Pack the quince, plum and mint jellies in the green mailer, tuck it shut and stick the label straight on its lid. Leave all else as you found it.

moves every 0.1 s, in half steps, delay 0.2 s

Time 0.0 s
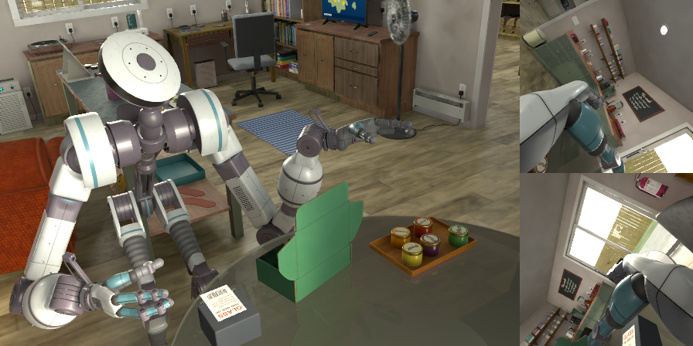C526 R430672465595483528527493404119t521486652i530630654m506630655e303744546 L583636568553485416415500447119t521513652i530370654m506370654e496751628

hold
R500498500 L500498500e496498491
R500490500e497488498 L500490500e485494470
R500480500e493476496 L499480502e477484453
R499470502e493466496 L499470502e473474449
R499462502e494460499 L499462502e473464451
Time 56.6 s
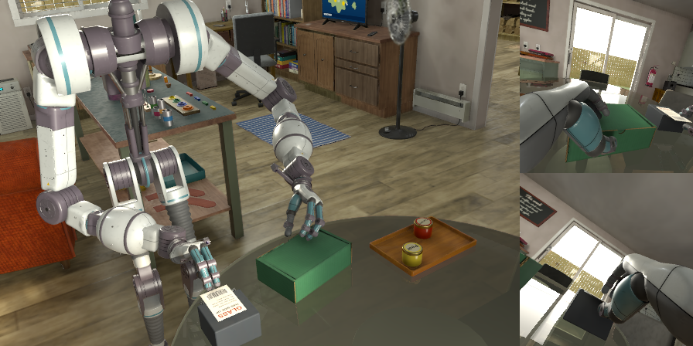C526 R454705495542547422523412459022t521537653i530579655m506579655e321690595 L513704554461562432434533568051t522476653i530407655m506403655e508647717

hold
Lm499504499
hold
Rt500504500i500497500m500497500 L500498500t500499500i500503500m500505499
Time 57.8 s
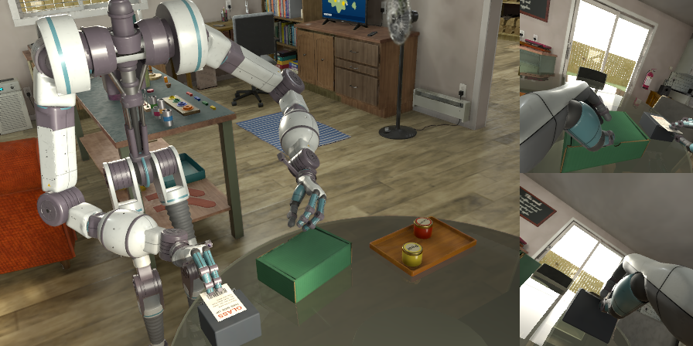C526 R454705494542547422523412459002t522546653i530568655m506569655e322690595 L515695553448554434433523571019t522461653i530422655m506422654e520636714

Rt500505498i500496498m500499499 L549482473503514523500t500500501i500501500m500502500e568436441
Rt501511496i499493497m500499498 L541484475505512515500t500497499i500502499m500502499e558442446
R500496500t502515494i499490496m500497497 L537482478509512508500t501484495i499511496m500506497e552442449
R497490505t501513495 L533488480512510503500t500499500i500500501m500501500e545446452
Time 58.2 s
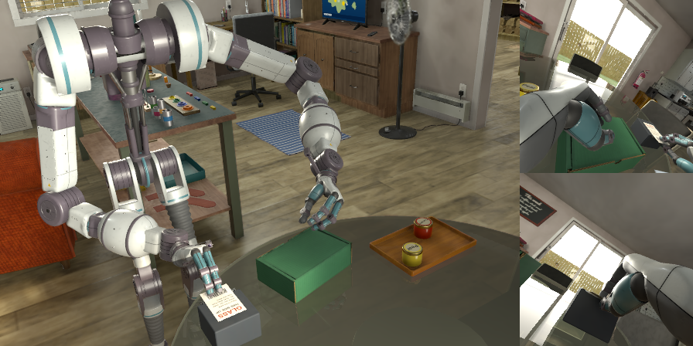C526 R455704493542547422522412459000t522548653i530566655m506567655e322690595 L524690547433544440438511577016t522461653i530425654m506424654e535623702

R496480507i500489496m500495498 L533484480511510497500t500498500i500501500m500501500
R493476512 L529488483512508496500t501492498i500504499m500503500
R491464515t501510497m501494498 L524484484514508492500t500503502i500497501m500499501
R492454516 L523484486515506490500t499505502
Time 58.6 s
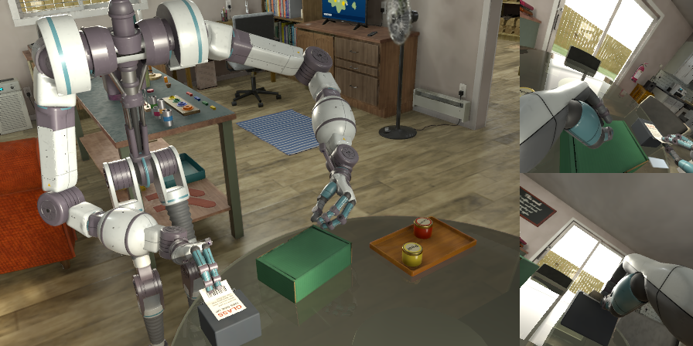C526 R454702495542547422523412459000t522551652i530565655m505567654e321690597 L531688544429548448443505582005t522453651i530430653m506427653e543613693

R503442523500498500500 L520488486512506491500
R520430528498494499500e506502517 L516492489511504493500i500498500
R548434541498492499500e516502496 L511494493
R573448549499490497500e527502467 Lt500501500
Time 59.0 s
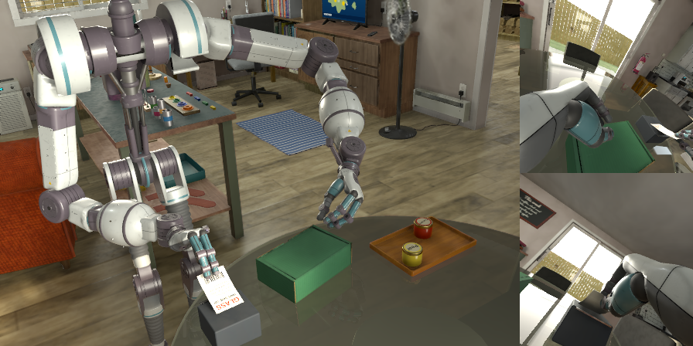C526 R455690499543547423523412459000t522550652i530565655m506567655e321691602 L535686541430556455446501584012t521458653i530426655m506425655e547604687

R590468556499490497500e534500443
R595478559498490499500e541500436 L500502500
R595486559498490499500e549498438
R594492561500490500500e559502468
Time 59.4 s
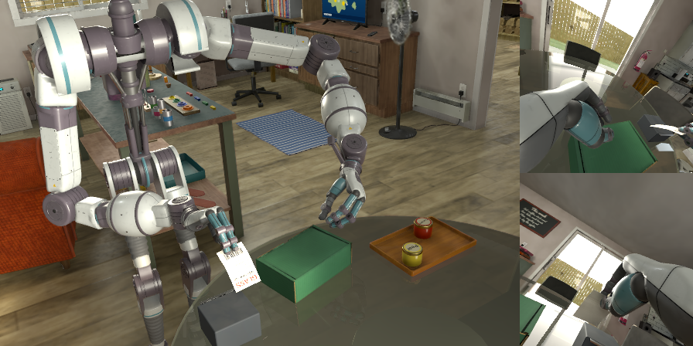C526 R469683508548546425524411461000t522550652i530565655m506567655e325691596 L536685541431557456446500584013t521459653i530425654m506425655e548603686

R596494562500490500500e570504493
R596496562500490500500
R596500562498490499500
R595504559498490499500
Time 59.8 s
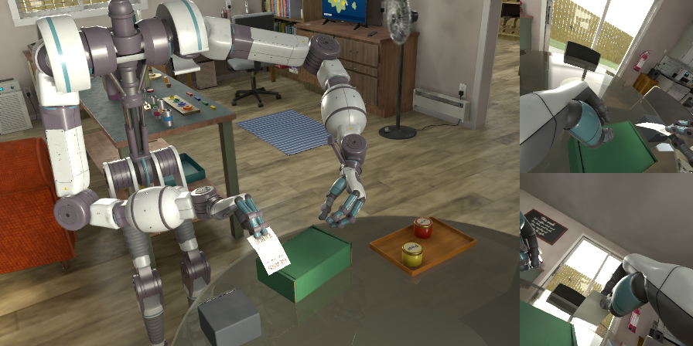C526 R491681522553545428527411464000t522550652i530565655m506567655e341691590 L536685541431557456446500584013t521459653i530425654m506425655e548603686

R590510556500488500500e568496504
R583516552500488500500e559494496
R556530536498490499500
R524546522
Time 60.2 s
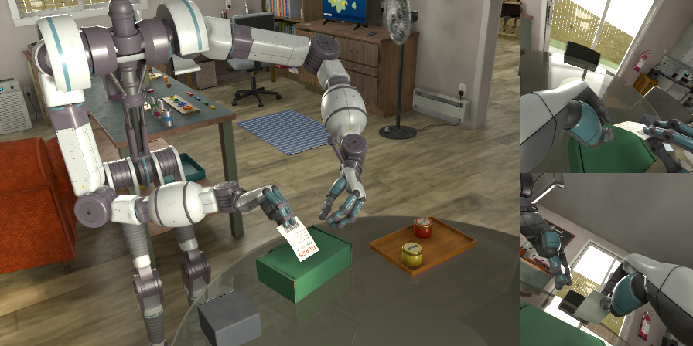C526 R507682532557544431529410466000t522550652i530565655m506567655e352691592 L536685541431557456446500584013t521459653i530425654m506425655e548603686

R497550512498498496500
R485546517496498495500
R482542517494498494500
R486538515496500495500
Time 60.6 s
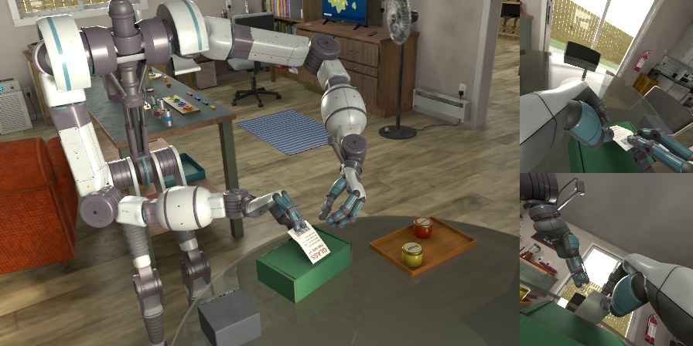C526 R512692537560541432528409469000t522550652i530565655m506567655e356690590 L536685541431557456446500584013t521459653i530425654m506425655e548603686

R488536512496500495500
R490536513496500495500
R491526507
R496510502498500499500
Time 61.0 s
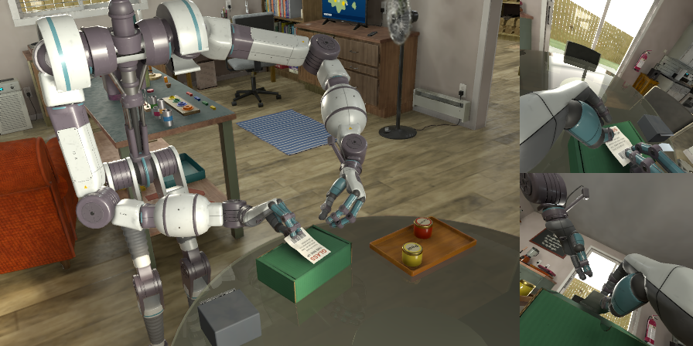C526 R509699540562537431525407473000t522550652i530565655m506567655e354690588 L536685541431557456446500584013t521459653i530425654m506425655e548603686

hold
hold
hold
R502500501500504500500 L481512484
